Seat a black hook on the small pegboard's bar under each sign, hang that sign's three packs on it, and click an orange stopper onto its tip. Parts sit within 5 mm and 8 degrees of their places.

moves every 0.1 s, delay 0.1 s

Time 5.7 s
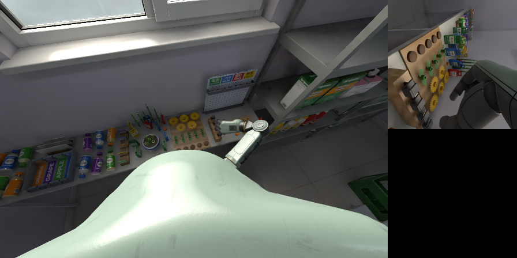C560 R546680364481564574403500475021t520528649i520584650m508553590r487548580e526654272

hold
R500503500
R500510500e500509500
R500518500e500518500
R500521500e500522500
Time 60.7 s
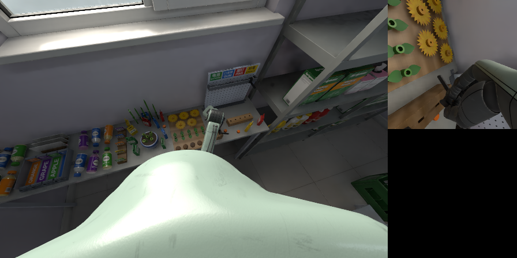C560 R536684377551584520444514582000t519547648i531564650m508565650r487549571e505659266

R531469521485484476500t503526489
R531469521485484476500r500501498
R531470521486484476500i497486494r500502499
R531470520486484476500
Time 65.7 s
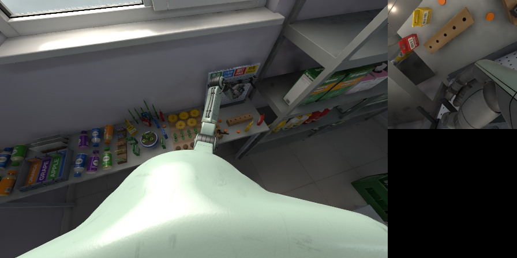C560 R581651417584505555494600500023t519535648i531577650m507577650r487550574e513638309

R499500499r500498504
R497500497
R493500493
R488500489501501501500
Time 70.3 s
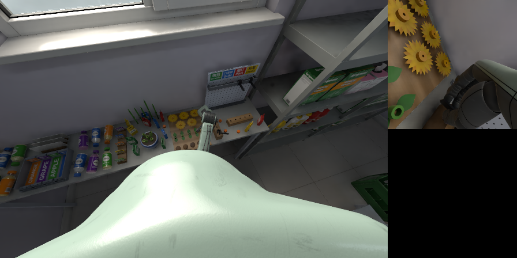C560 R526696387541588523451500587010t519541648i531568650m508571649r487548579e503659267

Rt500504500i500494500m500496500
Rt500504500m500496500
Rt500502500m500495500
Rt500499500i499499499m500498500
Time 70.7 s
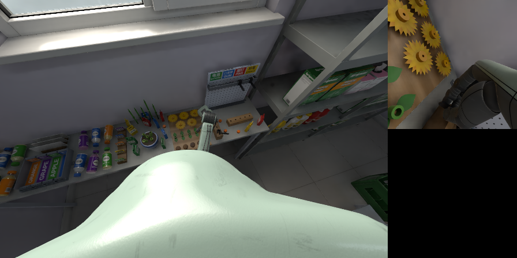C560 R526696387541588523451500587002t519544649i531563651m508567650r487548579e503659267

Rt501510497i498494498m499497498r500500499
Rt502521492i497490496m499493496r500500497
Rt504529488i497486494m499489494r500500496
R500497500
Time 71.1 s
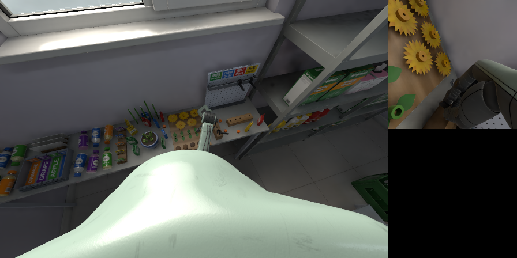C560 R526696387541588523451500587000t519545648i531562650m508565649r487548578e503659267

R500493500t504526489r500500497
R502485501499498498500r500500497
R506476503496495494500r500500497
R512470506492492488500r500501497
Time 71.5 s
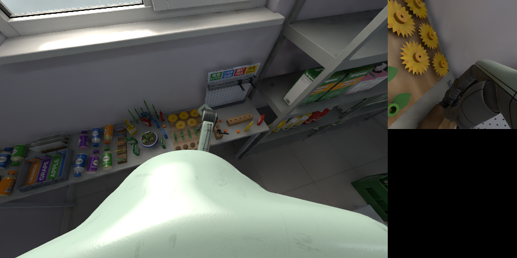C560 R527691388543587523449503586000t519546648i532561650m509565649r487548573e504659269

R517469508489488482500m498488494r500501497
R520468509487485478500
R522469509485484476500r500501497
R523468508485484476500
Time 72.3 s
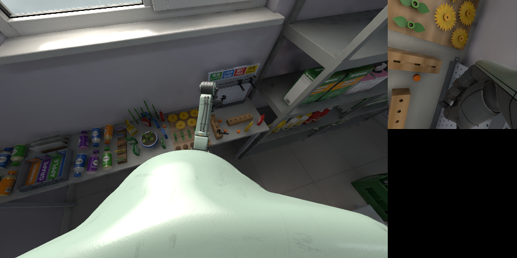C560 R546662394581553523442568545000t519546648i532562650m507565649r486551568e506648295

R524469507485484476500
R524470507485484476500
R523470508486484476500
R519475511486484475500
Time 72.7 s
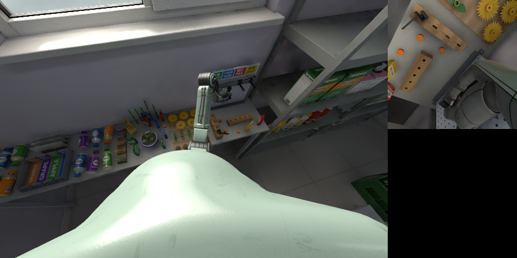C560 R557647398589529536464592515000t519546648i532562650m507565649r486552567e506644303

R512481518487484475500
R504489521488486478500
R498496521490489483500
R496500515494492490500
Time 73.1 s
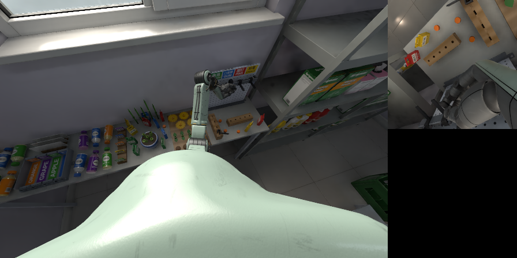C560 R562639407585507552497600491000t519546648i532561650m507565649r486552567e505641306

R498500507498496496500
Ri495486494
R500500499
hold
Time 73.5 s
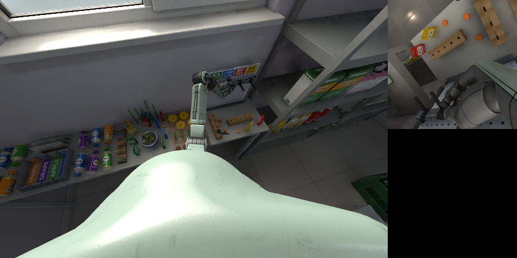C560 R561639410582504556504599487000t519546648i531562650m507565649r486552567e503641307

hold
R499502501502503503500
R499504501504505507500
R499504502505506508500
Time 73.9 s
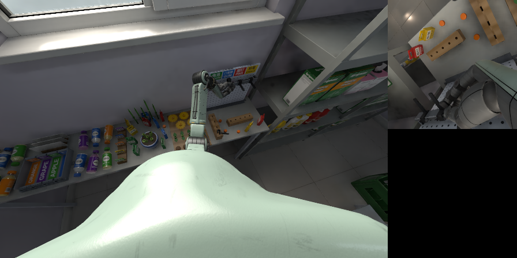C560 R561640410584506554500599489000t519546648i530562650m507565649r486552567e503641307

R499505501504505508500
R499506501502503505500
R499506501
R499505502
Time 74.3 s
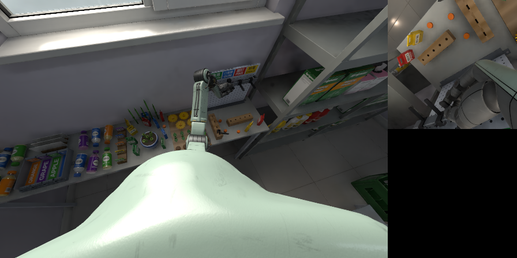C560 R560643410586511549491599494000t519546648i530562650m507565649r486552567e504639309

R499504503
R499503503
R500504501
R500505499
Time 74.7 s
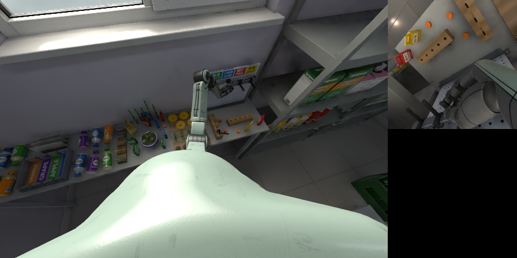C560 R560644411586511549491599494000t519546648i530562650m507565649r486552567e504639310

R500507499
R500507499501500500500
R500508499503500501500
R500509499504500501500
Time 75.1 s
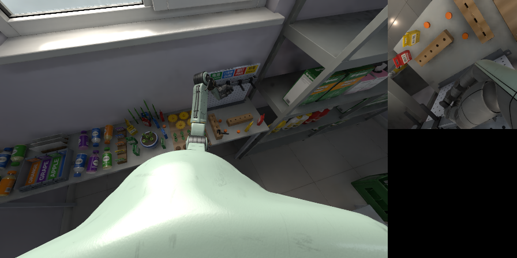C560 R560647411586511549490599496000t519546648i530562650m507565649r486552567e504640308

R500509499504500501500
R500508500505500501500
R500506500505500502500t503525490m500489494
hold
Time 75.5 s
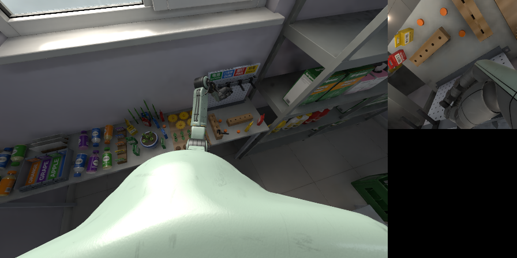C560 R560651411586509550489599503000t519546648i530562650m507565649r486552567e504642305

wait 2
Rt502519493i497488495m499492496
Rt501507498i499496499m500497499
Rt500499500i500501500m500501500
hold
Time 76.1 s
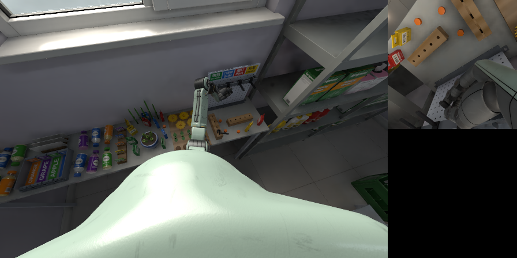C560 R560651411586509550488599504000t519546648i530563650m508565649r486552567e504643304

Ri500501500m500501500
Rt500500499m500501500
Rt500498500i500503500m500503500
Rt500493500i500510500m500507500r500499503
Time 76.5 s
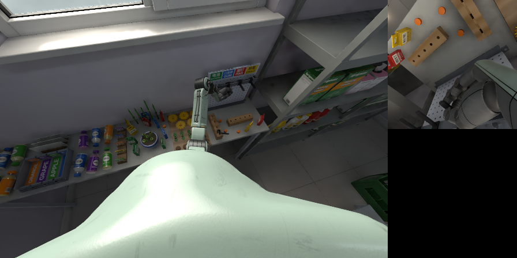C560 R560651411586509550488599504003t519544648i531565651m508567649r486552567e504643304

Rt501490500i500514499m500510500r501497507
Rt501492500i500511499r501497508
Rt501497501i500505500r500498508
hold
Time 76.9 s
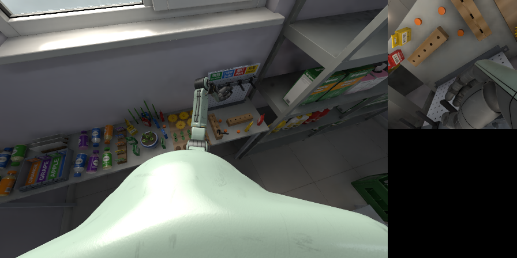C560 R560651411586509550488599504024t519534648i530578650m508577649r487549575e504643304

Rr500500503
R498500498r500500502
R495500495
R491499491501501501500
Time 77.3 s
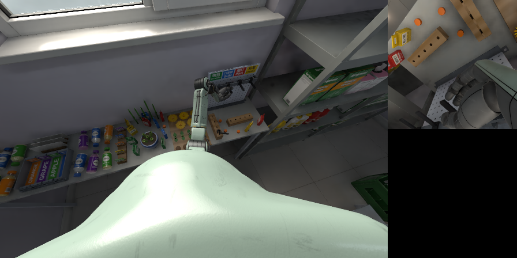C560 R559651410586509550488599504024t520535649i530578650m508577649r486548579e504643304

R488500487501503503500
R489502485502508507500
R493505484503513512500
R498508484504517516500
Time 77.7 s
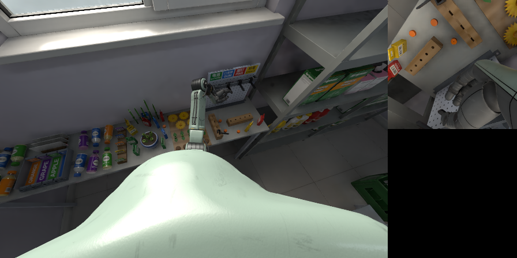C560 R555652404589514543480598508024t520535649i530578650m508577649r486548580e503645302

R501510483505520520500
R503510483506522522500
R504510483506522522500
R505510483505522522500
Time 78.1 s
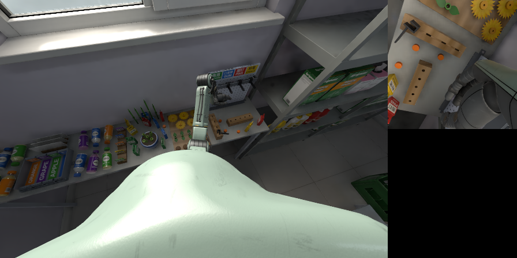C560 R555657395590539518457587525024t520535649i530578650m508577649r486548580e506643304

R505511482505522522500
R505511482506523522500
R506511482506523522500
R507511481505522522500
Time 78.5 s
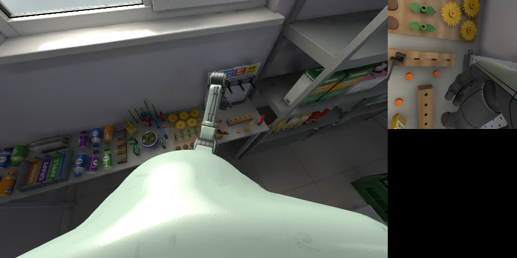C560 R556664386574567494444566550024t520535649i530578650m508578649r486548580e513641305

R507512481505522522500
R507512481506522522500
R507512480506522522500
R508513479506522522500
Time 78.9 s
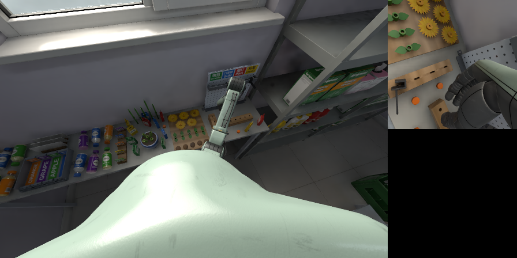C560 R558669378547586481445545571024t520535649i530578650m508578649r486548580e521643300

R508513480506522522500
R508514479505522521500
R508514479505522521500
R507515478506522522500
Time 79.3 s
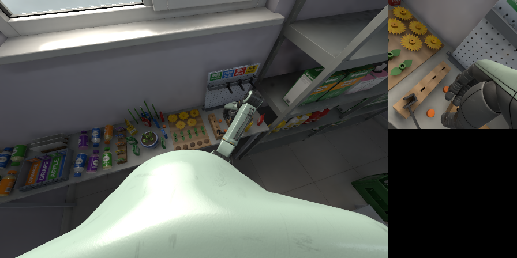C560 R560676368505598480465520591024t520535649i530578650m508578649r486548580e527647290

R507515477506522522500
R507515477505522521500
R507515478505521520500
R505513482505517517500
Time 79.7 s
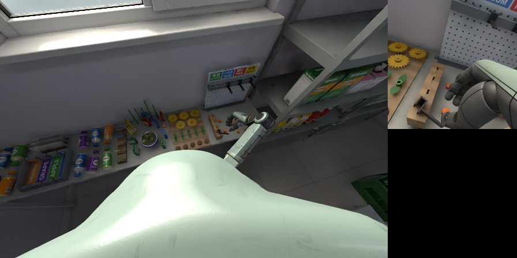C560 R561682359467594494494504600024t520535649i530578650m508578649r486548580e528652276

R503509487503512512500
R501505494501506506500
hold
hold
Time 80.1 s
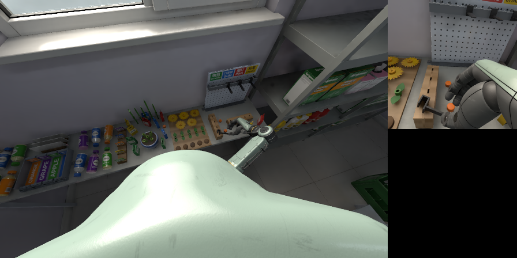C560 R562685355453588504509500600024t520535649i530578650m508578649r486548580e526655268

hold
R498505501500498499500
R496511501500497499500
R495514502500497500500
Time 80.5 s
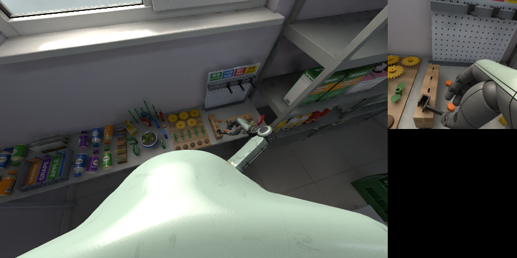C560 R561687355454589503507500600024t520535649i530578650m508578649r486548580e526655268

R494515502500498500500
R494513501
R494512500
R495509500
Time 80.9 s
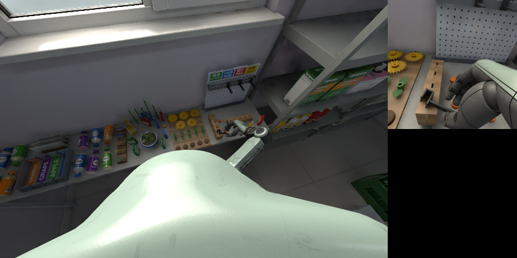C560 R559693355453589502505500600024t520535649i530578650m508578649r486548580e524656268

R496506500
hold
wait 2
Rt500505500i500496500m500497501
Rt500506500i500494500m500496501
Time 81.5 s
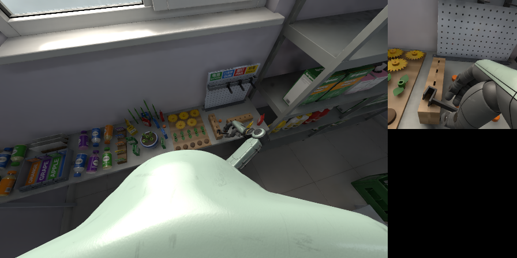C560 R557695356454589502505500600024t520535649i530578650m508578649r486548580e523656267

Rt500506500i500494500m500495500
Rt500506500i500494500m500494500
Rt500506500i500494500m500494500
Rt500506500i500494500m500494500
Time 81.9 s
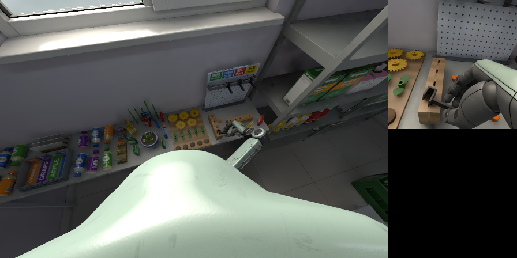C560 R557695356454589502505500600011t520542649i531571650m508572650r486548580e523656267

Rt500506499i500493499m500494499
Rt500503499m500494499
Rt500507497m500497498
Rt501518493i498493497m499494496r500500497
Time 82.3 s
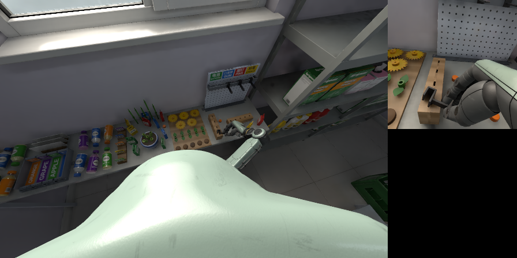C560 R557695356454589502505500600001t520546649i531565650m508566650r486548580e523656267

Rt503528489i497489495m499490494r500500496
Rt503528488i497487494m499488494
R500498500r500500496
R500494500
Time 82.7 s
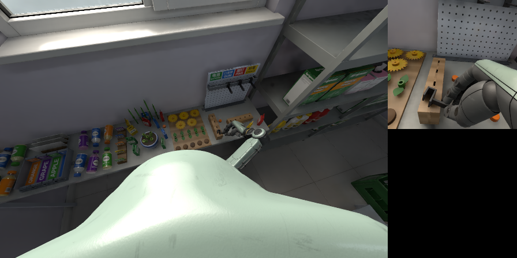C560 R557695356454589502505500600000t520548648i531565650m508566649r486548576e523656267

R499486502502501499500r500500497
R497478505504503496500r500501497
R494472509508507491500
R491469514513511486500r500501497
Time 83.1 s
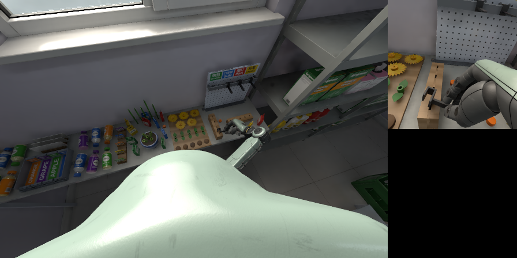C560 R557689357456590506507497600000t520548648i531565650m509566650r486549572e522657266

R489468517516514483500
R487467519518515482500t504526489r500501497
R487468520518516481500
R488470521518516481500
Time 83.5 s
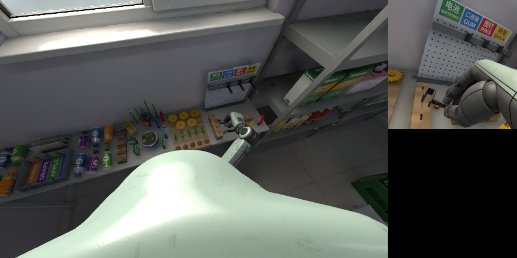C560 R554677364478593528520476595000t520548648i531565650m509566650r486550569e509661257

R489472519517514482500r500502499
R490476516515511485500
R492480515513510487500
R493484513511509489500
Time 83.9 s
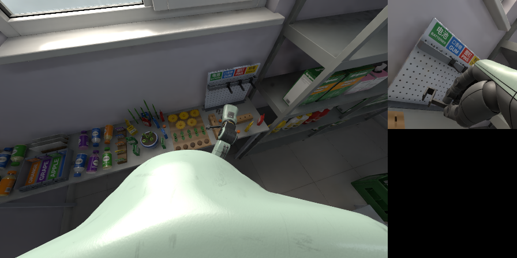C560 R551663374515583554529444578000t520548648i531565650m509566650r486552567e500662247

R493486512510508490500
R494488510509507491500
R495489509508506492500
R495489508507505493500
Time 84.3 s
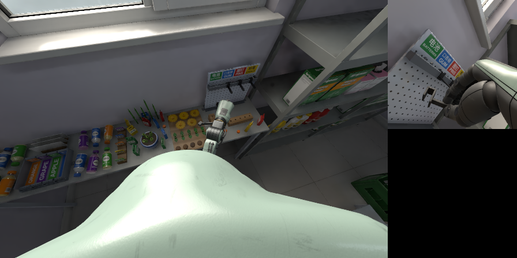C560 R549655380535570562529429564000t520548648i531565650m509566650r486552567e498662245

R496490508506505493500
R496491508506505493500
R496490508506505493500
R497490508506506494500
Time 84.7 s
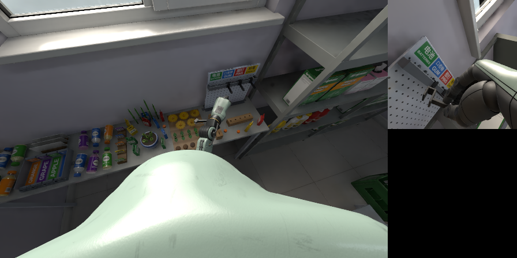C560 R547650384547560566525420555000t520548648i531565650m509566650r486552567e499662246

R496490509507506494500
R496491509507505493500
R496492510506505492500
R496492511507506492500
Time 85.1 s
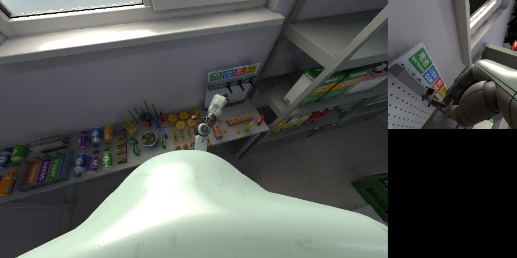C560 R546646388557548566521413545000t520548648i531565650m509566650r486552567e499662250

R495492512508507492500
R494493514508508491500
R493494517509508491500
R493496519510508490500
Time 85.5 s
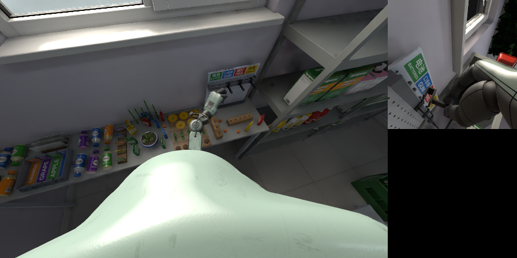C560 R544642393569532564514406533000t520548648i531565650m509566650r486552567e499661258

R493497521510509489500
R492499521509508489500
R493500519508507491500
R495500513505504494500
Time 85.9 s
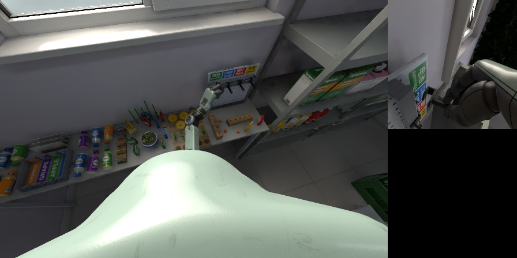C560 R541640401581511558501401517000t520548648i531565650m509566650r486552567e498658274

R498500505
hold
hold
Rt505526489i496486494
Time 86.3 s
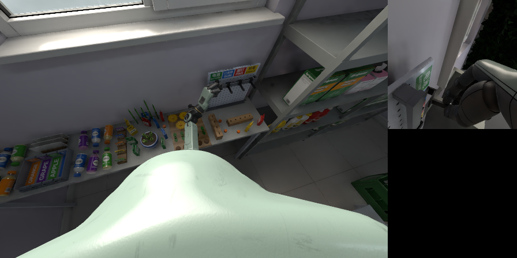C560 R540639405583504555496401512000t520548648i531565650m509566650r486552567e498655280

hold
R500501500501501500500
R501505499505501498500
R500509499508501497500
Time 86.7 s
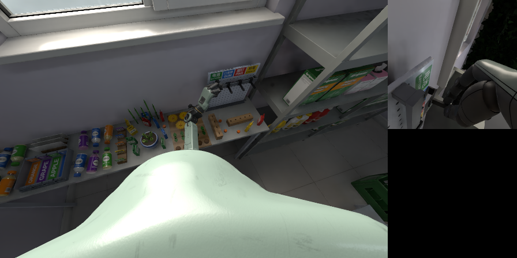C560 R540640404583504555496401512000t520548648i530565650m509566649r486552567e498655280

R500509500506501498500
R500508501
R500505502
R499503503
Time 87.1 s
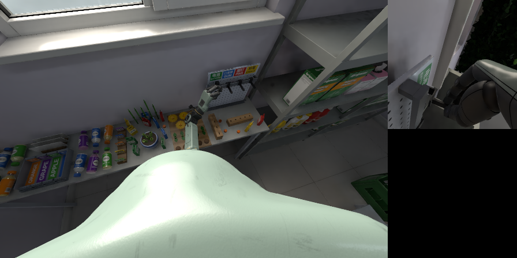C560 R540643404584497554493400504000t520548648i530565650m509566649r486552567e498654285

R499503502
R500505501
R500506500
R500506499
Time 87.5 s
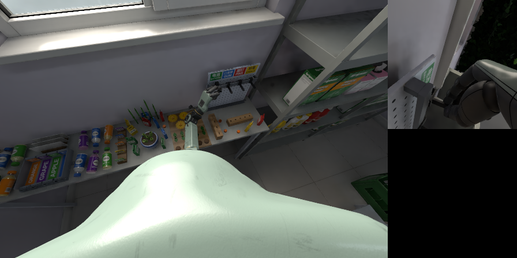C560 R540645405584497554494400504000t520548648i530565650m509566649r486552567e498653287

R500507499501500500500
R500508499502500501500
R501509499504500501500
R500509499505500501500
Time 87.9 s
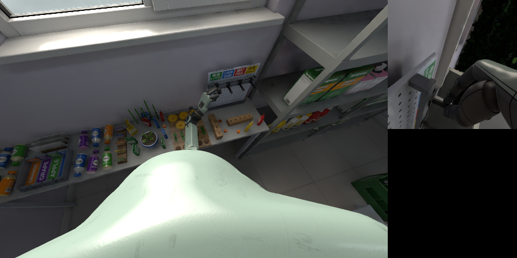C560 R540648405584496554494400503000t520548648i530565650m509565649r486552567e498652288

R500508500505501502500
R500506500504501502500
hold
hold
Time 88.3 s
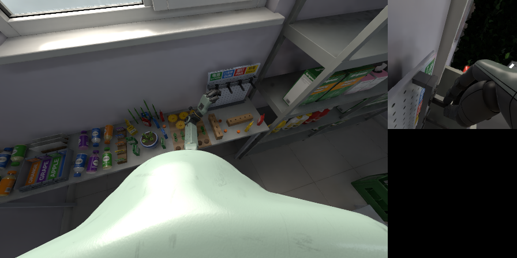C560 R540651405584494553496400496000t520548648i530565650m509565649r486552567e497649294

hold
R500500500500500500500t503519493i498490496m499492496
Rt501506498i500497499m500497499
Rt500499500i500501500m500501500
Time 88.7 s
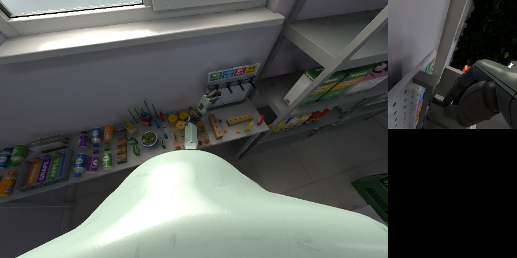C560 R540652405584494553496400495000t520548648i530565650m509565649r486552567e497649295

hold
Ri499501500m500501500
Rt500500499
Rt500497500i500503500m500503500
Rt500492500i500507500m500508500r500498504
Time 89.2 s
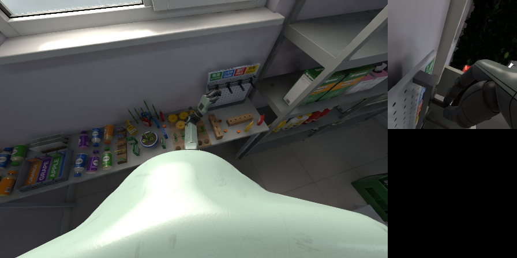C560 R540651405584494553496400495003t520546649i530568650m509567650r486552567e497649295

Rt500489500i501509500m499510500r500497507
Ri501508500r500497508
Ri501504500r500498508
hold
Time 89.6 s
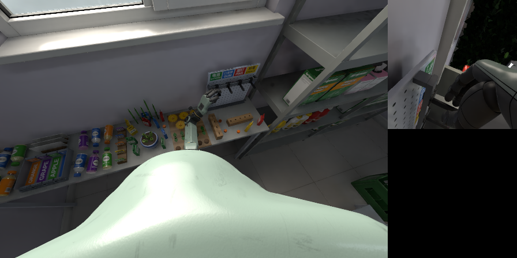C560 R540651405584494553496400495022t520536648i530576650m508577650r486549574e497649295

R500500499r500500503
R498500497
R495500495r500500501
R491500492
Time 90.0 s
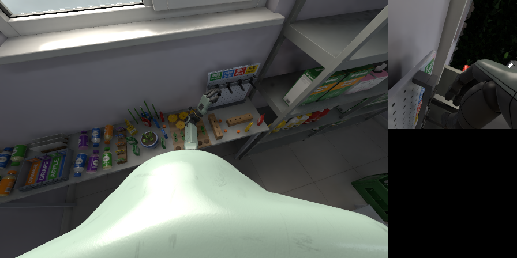C560 R540651404584494553496400495024t520534648i531577650m508578650r486548579e497649294

R488500489
R488501490
R492500492
R496500496
